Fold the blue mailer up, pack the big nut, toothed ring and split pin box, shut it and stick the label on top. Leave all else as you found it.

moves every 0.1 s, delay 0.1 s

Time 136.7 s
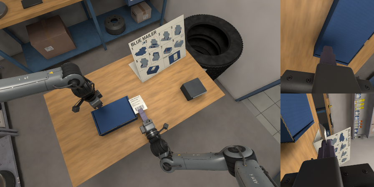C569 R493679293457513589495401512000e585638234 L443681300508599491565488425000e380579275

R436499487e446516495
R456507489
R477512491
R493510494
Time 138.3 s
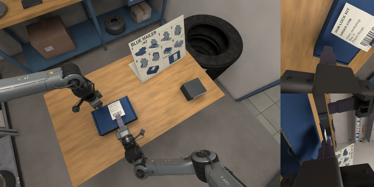C569 R468683287457513589494401512000e565644229 L443681300508599491565488425000e380580275

R500515495 L502501500
R502516495 L511505500
R502515495 L522510501
R503513496 L535517502
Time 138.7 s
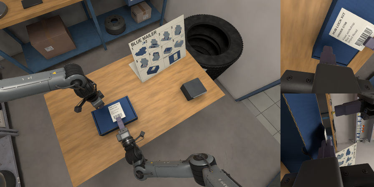C569 R469689285456513589495401512000e564645227 L446683300508599491564488425000e382580276

R502509497 L542522502
R501504498 L533523501
L518522500500499500500
L506517500
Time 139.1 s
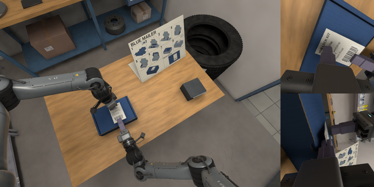C569 R469692284457513589494401512000e562646225 L461693301508599491565488425000e396589284

R499500500 L502511500e505503502
L500505501
hold
hold
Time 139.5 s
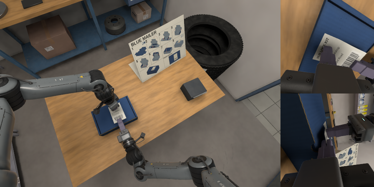C569 R469692284457513589494401512000e562646225 L462695301508599490565488425000e398590284

R500500500499500500510
R500500500500500500508
hold
hold
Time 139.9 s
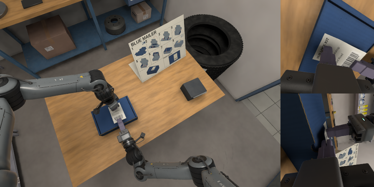C569 R469692284457514589494401512001e562646225 L462695301508599490565488425000e398590284

hold
hold
R502499497
R505499491
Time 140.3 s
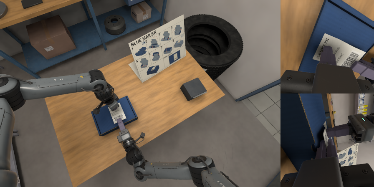C569 R469692284457513589494401512006e563646225 L462695301508599490565488425000e398590284

R509498483e512502489
R512497476e517504478
R513501477498500499500e517504477
R512509483496500498500e513502485
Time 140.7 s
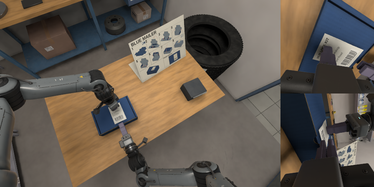C569 R474692275456515589494401514006e569647217 L462696301508599491565488425000e398590284

R508515494495500497500
R503520503494500497500
R500517508495500498500
R498509509
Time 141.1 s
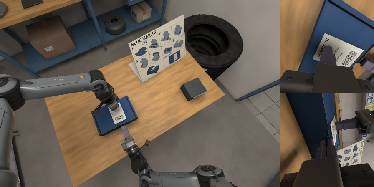C569 R476698274457523587490403521006e570648216 L462696301508599491565488425000e398590284

R498503506 L502503496
R499501502 L505503490
L510503480
L514504470
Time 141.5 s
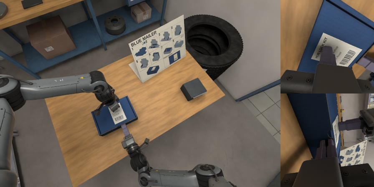C569 R475700276457524587490403522006e569648216 L463695300507599492566489425000e398590284

L515504465
L516504464
L514504468
L511503475
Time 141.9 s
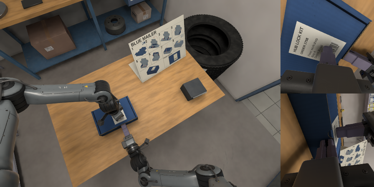C569 R475700276457524587490403522006e569648216 L470696285507599493566489425000e399594283

L506496484
L502485495e498490503
L498481504
L498489504
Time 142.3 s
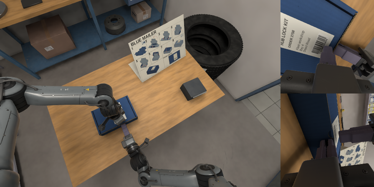C569 R475700276457524587490403522006e569648217 L471692282508599491565488425000e399593284

hold
hold
hold
R510494484500500500533 L489496502500500500540
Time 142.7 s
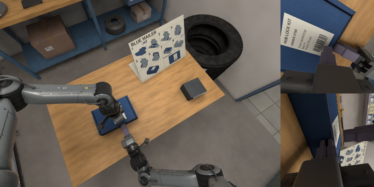C569 R475700276457524587490403522006e569648217 L471691282508599491565488425000e399591284

R522486469 L478492504
R528480466 L466487505
R528475475e534495483 L456483508
R517483487 L451481510
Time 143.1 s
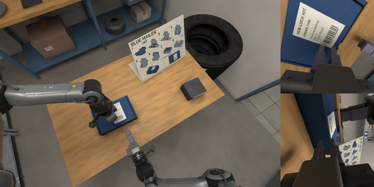C569 R484693265457525587490403522024e578647213 L460686284508599491565488425023e390588281

L451482508e463477474
L452481509
R499500501 L454482510
L462486506
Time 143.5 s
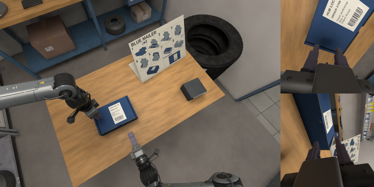C569 R487690263457524587490403522039e584646209 L438678288508599491565488425040e374578269

L473490504
L487495503
hold
L500500500
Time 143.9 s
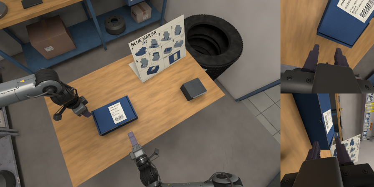C569 R487690263457524587490403522039e584646209 L429674290508599491565488425040e367575261

hold
hold
hold
hold
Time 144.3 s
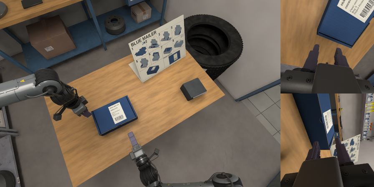C569 R487690263457524587490403522039e584646209 L429674290508599491565488425040e367575261

hold
hold
hold
hold
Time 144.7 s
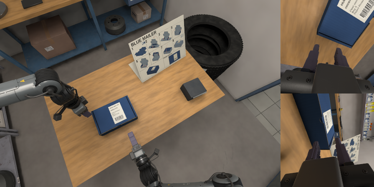C569 R487690263457524587490403522039e584646209 L429674290508599491565488425040e367575261

done
